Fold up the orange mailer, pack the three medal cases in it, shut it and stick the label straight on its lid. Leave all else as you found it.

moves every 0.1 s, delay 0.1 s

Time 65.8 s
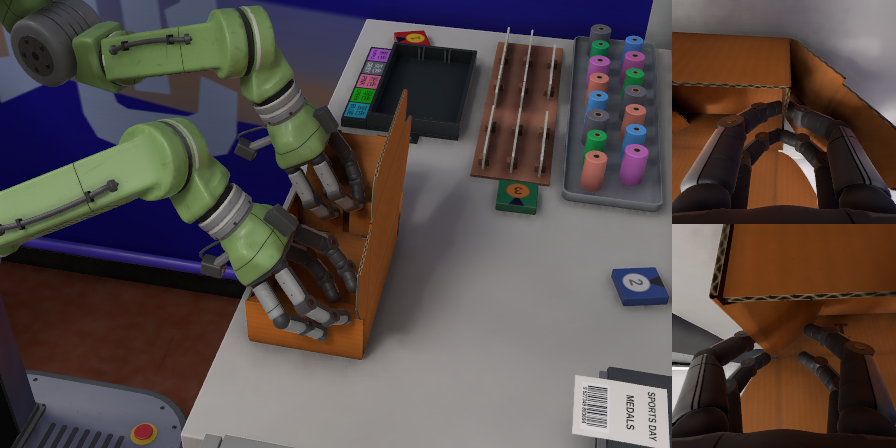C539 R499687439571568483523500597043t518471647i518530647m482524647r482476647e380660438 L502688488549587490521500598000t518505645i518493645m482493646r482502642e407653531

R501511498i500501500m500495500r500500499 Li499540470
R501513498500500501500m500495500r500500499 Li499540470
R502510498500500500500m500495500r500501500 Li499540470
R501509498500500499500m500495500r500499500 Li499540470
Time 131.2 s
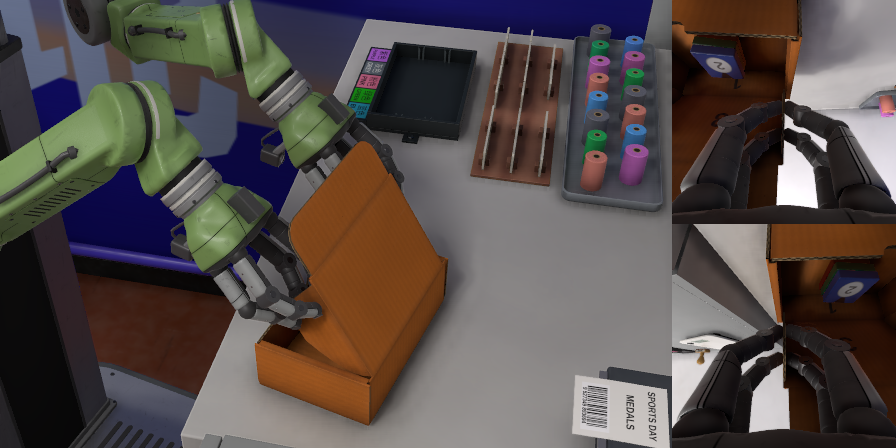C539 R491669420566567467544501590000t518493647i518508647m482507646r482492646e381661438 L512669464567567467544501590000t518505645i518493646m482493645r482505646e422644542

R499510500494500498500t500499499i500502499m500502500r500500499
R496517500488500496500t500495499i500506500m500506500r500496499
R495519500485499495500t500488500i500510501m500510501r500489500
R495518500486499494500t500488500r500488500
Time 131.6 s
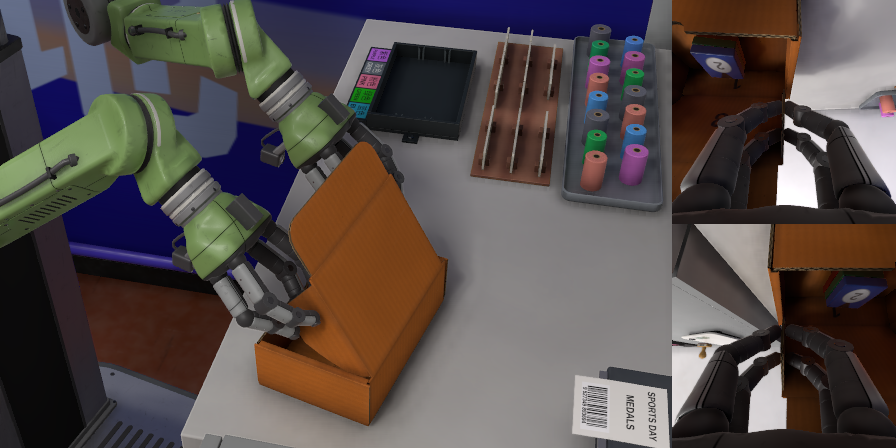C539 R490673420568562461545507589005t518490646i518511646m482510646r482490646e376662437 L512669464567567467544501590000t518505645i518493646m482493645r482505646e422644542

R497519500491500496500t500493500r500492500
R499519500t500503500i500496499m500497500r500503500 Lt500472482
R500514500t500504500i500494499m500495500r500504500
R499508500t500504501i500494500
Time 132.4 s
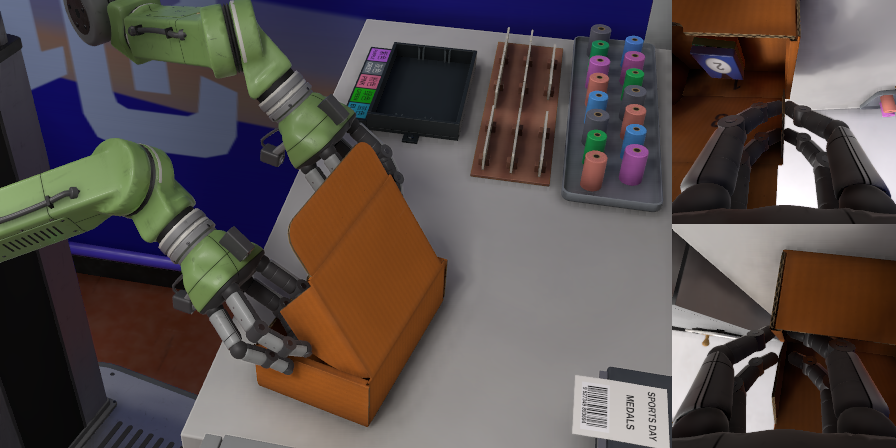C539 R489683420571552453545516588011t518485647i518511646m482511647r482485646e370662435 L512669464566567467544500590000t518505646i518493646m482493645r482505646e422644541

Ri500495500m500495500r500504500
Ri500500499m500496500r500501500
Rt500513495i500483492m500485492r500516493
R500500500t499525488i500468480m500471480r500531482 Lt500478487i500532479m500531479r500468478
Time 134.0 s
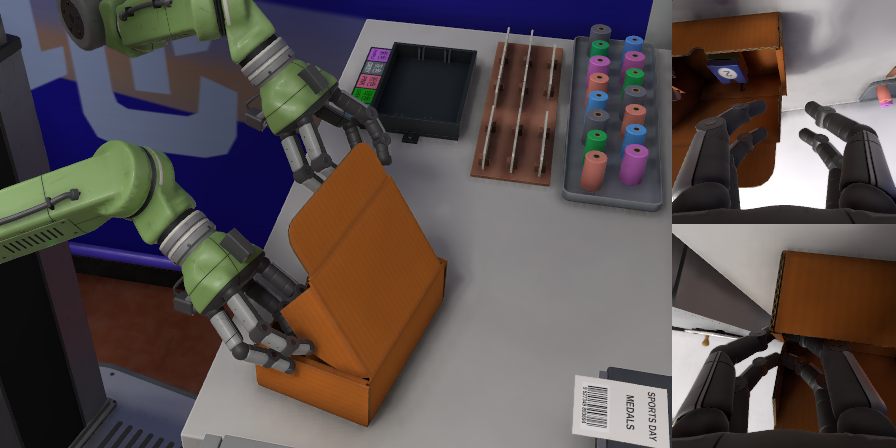C539 R489683420571552453545516588003t518487646i518506645m482502644r482490645e370663435 L507663470562570465555493583048t518533646i518470647m482469647r482530647e418647544

L509497519515522501500
L510496518515522501500r500501500
L512494516516522501500
Rm500466474 L513492512516522501500
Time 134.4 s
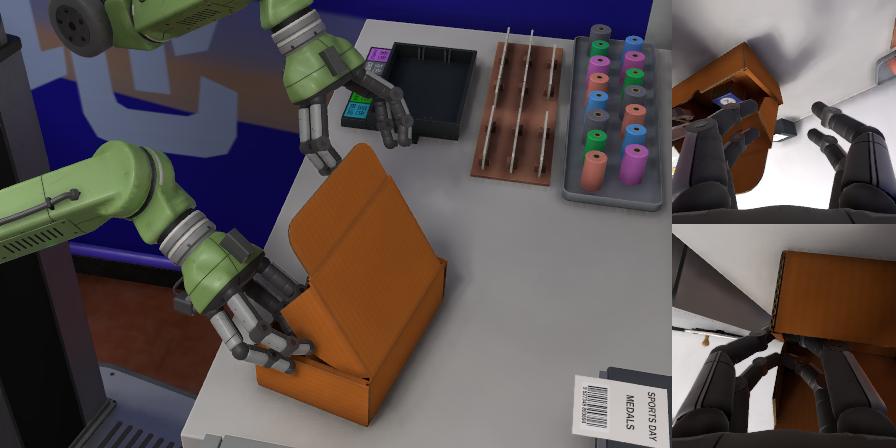C539 R489683420571552453545516588003t518487646i518506645m482502644r482490645e370663435 L510662478549579463579478557060t518538646i518462647m482462647r482538647e420646536

L514489505515522501500
L514487498515521501500
L514485492515521500500
L512485489515522500500
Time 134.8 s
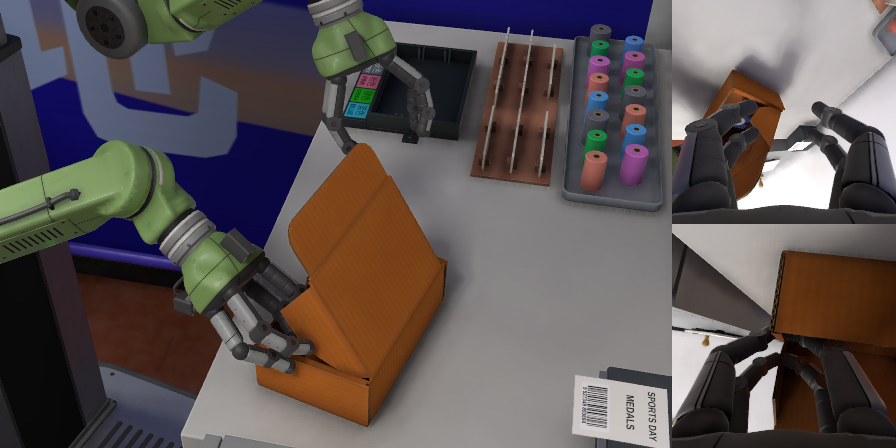C539 R489683420571552453545516588003t518487646i518506645m482502644r482490645e370663435 L515658481536588468593470522060t518538646i518462647m482462647r482538647e432641529

L512486488515522501500
L512486489515521501500
L511486489515521501500
L511486487514521501500
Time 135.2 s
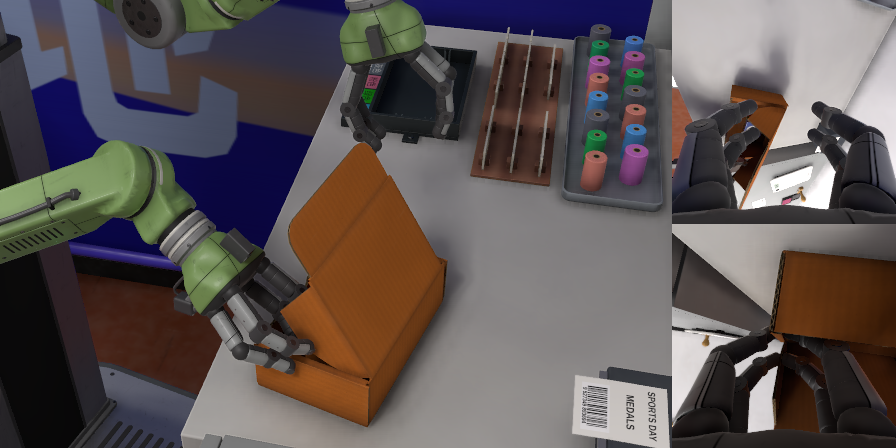C539 R489683420571552453545516588003t518487646i518506645m482502644r482490645e370663435 L521652477527594478594470484060t518538646i518462647m482462647r482538647e447633521

L515481484511516500500
Re499499500 L517479480507510500500e530486476
Rt500530481m500467475r500539471 L505487473505505503500e522487478
Re498499500 L490497468504502505500e508484481
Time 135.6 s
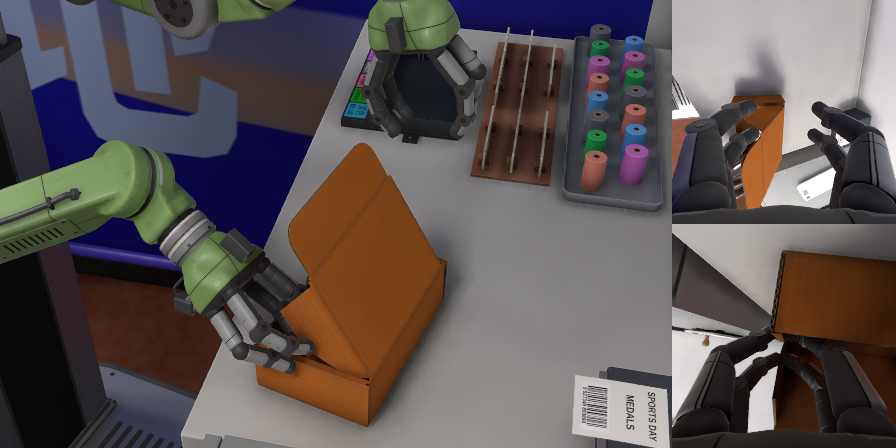C539 R489683420571552453545516588003t518487646i518506645m482502644r482490645e370662435 L526644470521597489587476458060t518538646i518462647m482462647r482538647e459626512

L482501466503500506500
L481502466503500507500
L482502466503500507500
L482502466503500507500
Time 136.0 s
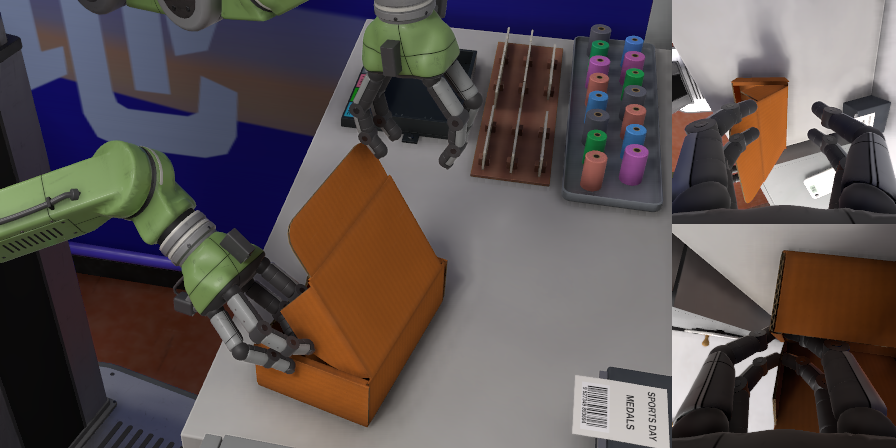C539 R489683419572552453545516588003t518487646i518506645m482502644r482490645e370662435 L521644456512599495588487455060t518538646i518462647m482462647r482538647e462618503

L482502465503500507500
L483502468503500507500
L489501481
L496500494
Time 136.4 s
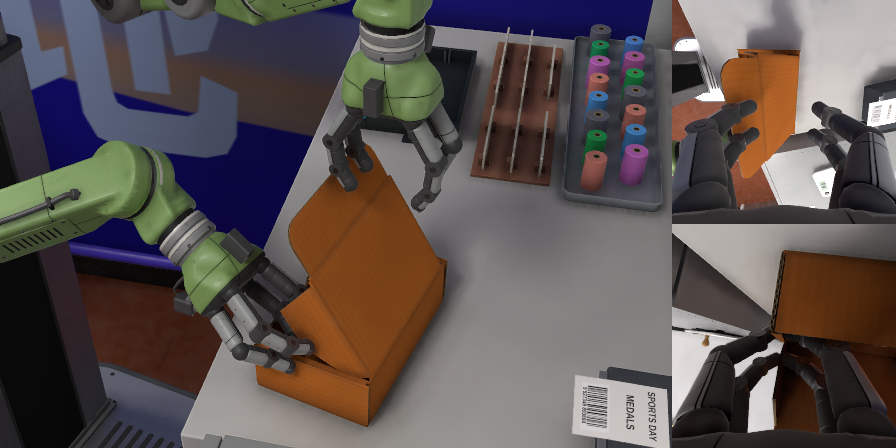C539 R489683419572552453545516588003t518487646i518506645m482502644r482490645e370662435 L513645441501600500589499455060t518538646i518462647m482462647r482538647e464610494

R499506501 L500499501499500500500
hold
hold
hold
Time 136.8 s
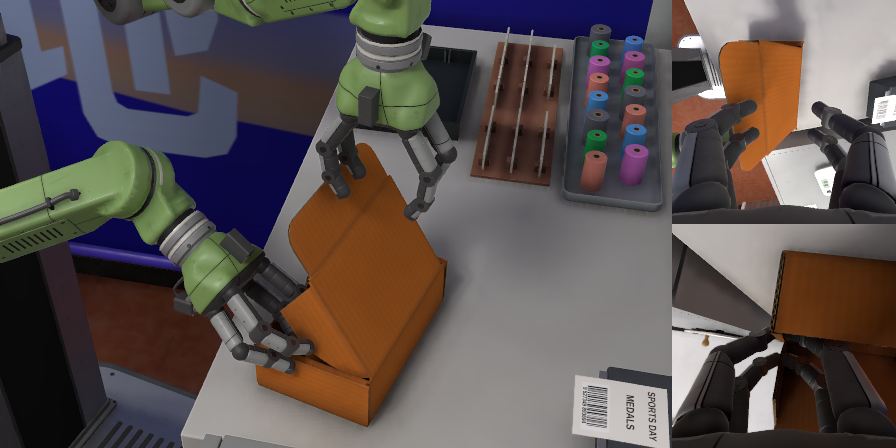C539 R490683420572552453545516588003t518487645i518506645m482502644r482490645e370662435 L512645439500600500589500454060t518538646i518462647m482462647r482538647e464609493

Rm500467476
L501500501
hold
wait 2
L493505504
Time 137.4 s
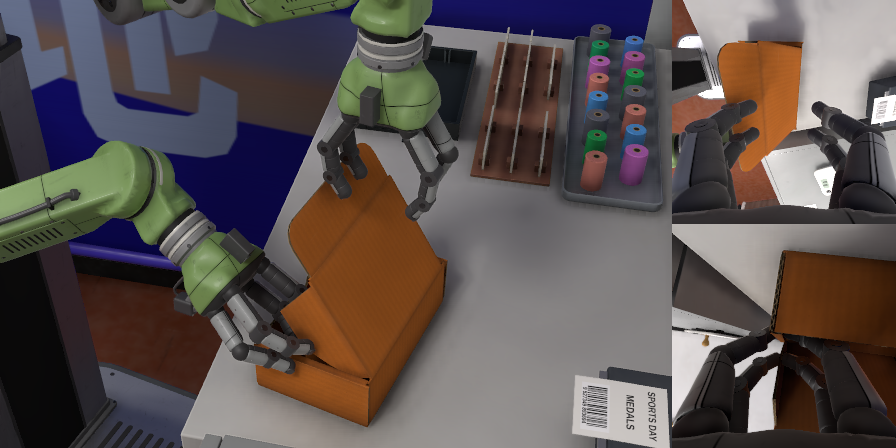C539 R489683419572552453545516588003t518487645i518506645m482502644r482490645e370662435 L512645439500600500589500455060t518538646i518462647m482462647r482538647e464609493

L487510507
L486514508
L488516506
L491520504
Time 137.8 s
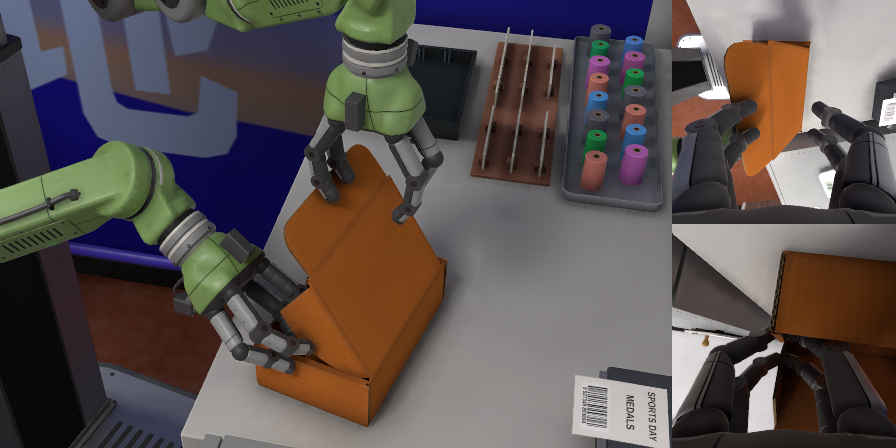C539 R489683419572552453545516588003t518487645i518506645m482503644r482490645e370662435 L508648441501600500589499455060t518538646i518463646m482463646r482538647e461613496

L493523503
L497526501m500497501
L500526500t500497500i500502501m500502501r500497500
L502520499t500492501i500508501m500508501r500491500
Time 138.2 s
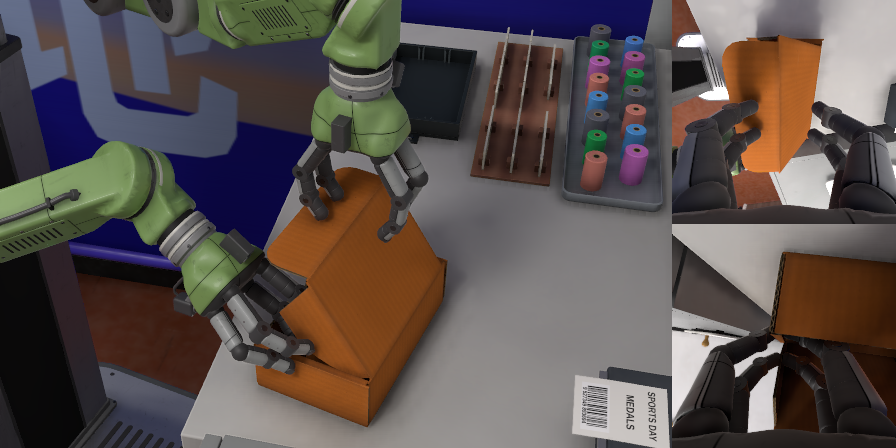C539 R489683420572552453545516588003t518487645i518506645m482503645r482490645e370662435 L506656443500600500589500454059t518538646i518463646m482464646r482538647e459619498

L502513499t500488501i500512501m500512501r500488500
L502509499t500488500i500499500m500499500r500488500
Rm500467477 L502508499t500500499i500502499m500502499r500498499
L503508499499500499500t500500498i500507498m500507498r500497498
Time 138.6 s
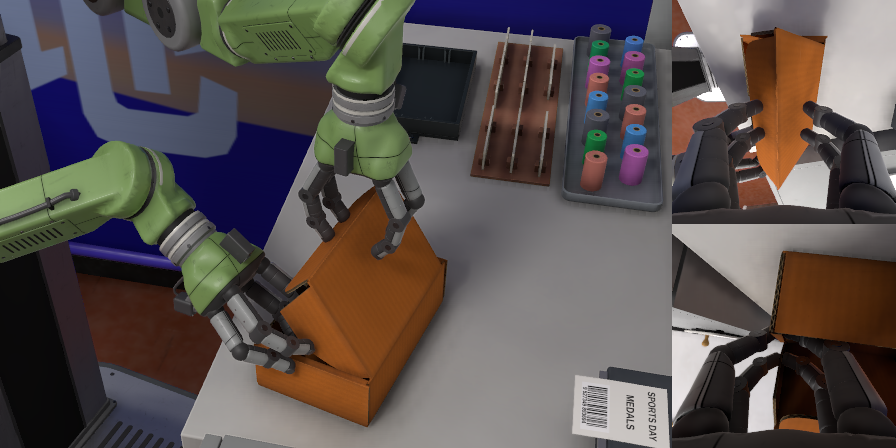C539 R489683420572552453545516588003t518487645i518506645m482503645r482490645e370662435 L506661442500600500589500454042t518526647i518469647m482469647r482527647e459623498

L503508499499500498500r500497498
L503506499499499497500t500498499i500508499m500508499r500497499
L502505499499499497500t500499500
L501504500498500497500t500499500r500499500
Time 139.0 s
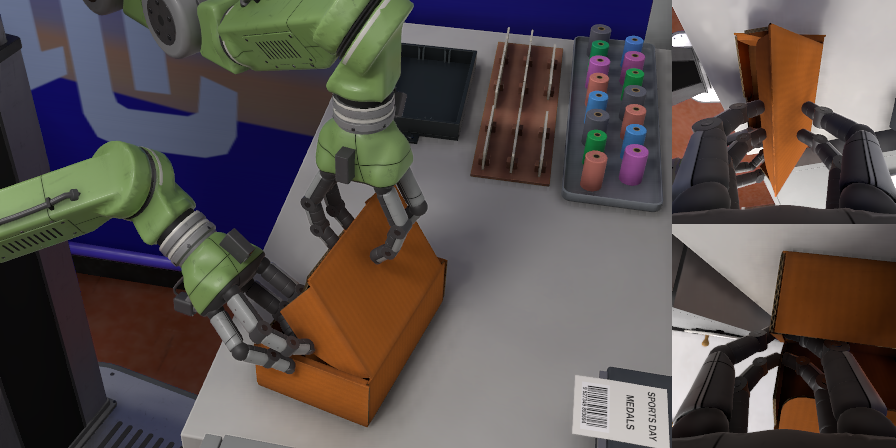C539 R489683420572552453545516588003t518487645i518506645m482503645r482490645e370662435 L507664442502600499589498455038t518527645i518472645m482472645r482524645e459625498

Lt500498500i500505500m500505500r500498500e496504503
L500502501499500498500i500507499m500507499r500497499
L499502501t500497500i500507499m500507499r500496499
Lt500492499i500513498m500513498r500490498
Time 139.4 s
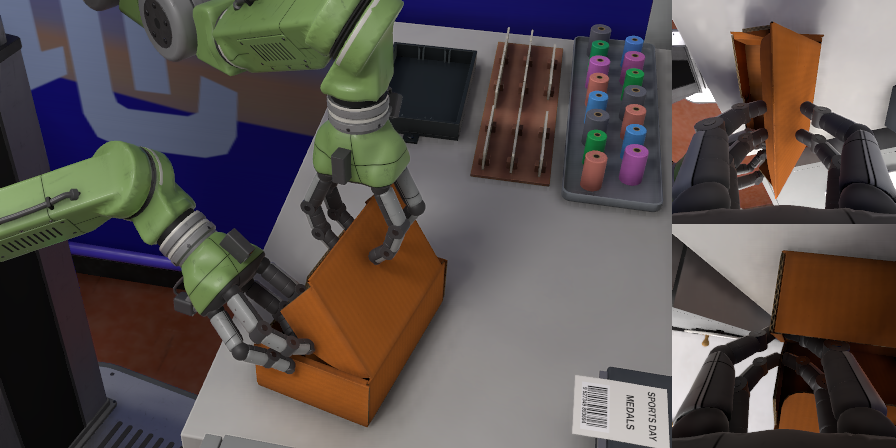C539 R489683420572552453545516588003t518487645i518506645m482503645r482490645e370661435 L507664442505600497589494455034t518525645i518474645m482475645r482522645e457627499

L501502500500500499500t500491498i500513497m500513497r500490498
Lt500492498i500512497m500512497r500491498
L501501500t500496499
Li500508498m500508498r500492498
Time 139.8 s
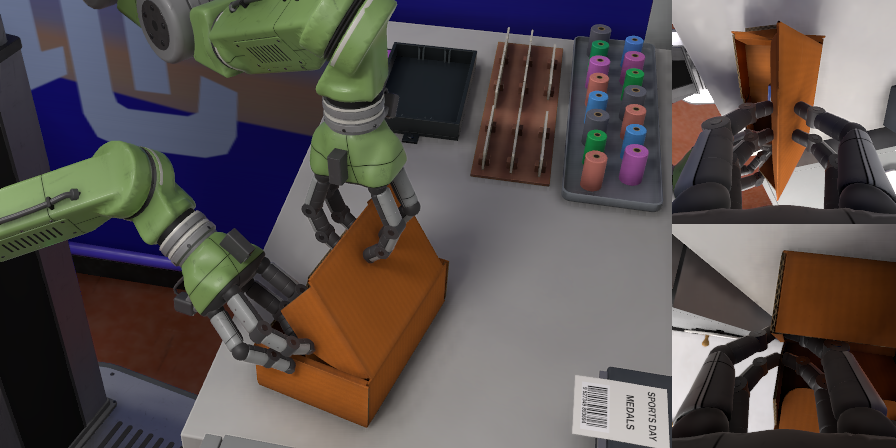C539 R490683420572552453545516588003t518487645i518506645m482503645r482490645e370662435 L507664442507600497589493455020t518518644i518482644m482482644r482517644e457627500

Li500506498m500506498r500493498
Lt500499500i500504499m500504499r500496499
Lt500500501i500502499m500503499r500497500
R499504500t500516492i500478488m500482490r500523488 Lt500501501i500500499m500501500r500500501
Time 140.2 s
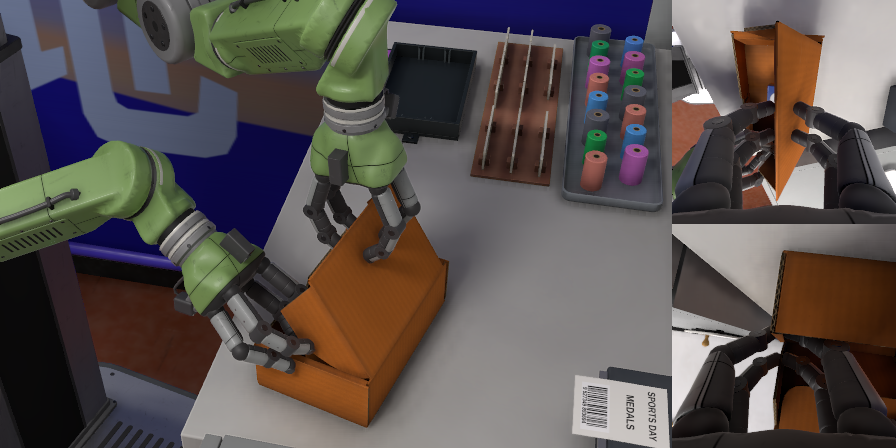C539 R490683420572552453545516588003t518487645i518506645m482503645r482490645e370662435 L507664442507600497589493455018t518517644i518483644m482483644r482516644e457628500

R499500500t500501500i500499500m500499500r500501500 L499500501t500502500i500499500m500499500
R499498500t500499500i500501500m500501500r500499500 Lt500503500i500499500m500499500r500502500
Rt500499500i500501500m500501500r500499500 Lr500501500
R500498501t500498499i500501499m500501499r500499499 Lt500498500i500505499m500505499r500497499
